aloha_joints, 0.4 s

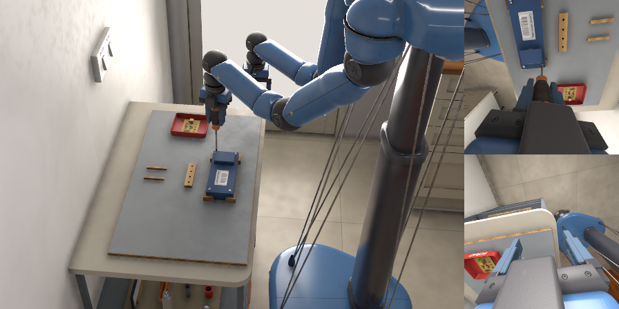R joints 46 -4 100 0 -96 49, 312 -453 102, 0 0 -100, -100 8 0, 86. L joints -48 33 66 0 -99 117, 446 -189 194, 0 0 -100, 93 -36 0, 33. Torso joints 829. Base. Camera 376 1392 1468, 1 -74 -67, -100 -1 0
[-0.835, 0.568, 1.151, 0.000, -1.721, 2.038, 0.35, 0.798, -0.068, 1.743, 0.000, -1.677, 0.856, 0.92, 0.829, 0.000, 0.000, 0.000]

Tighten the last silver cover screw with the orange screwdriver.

[-0.837, 0.567, 1.141, -0.005, -1.705, 2.756, 0.00, 0.798, -0.068, 1.744, 0.000, -1.677, 0.856, 0.92, 0.829, 0.000, 0.000, 0.000]
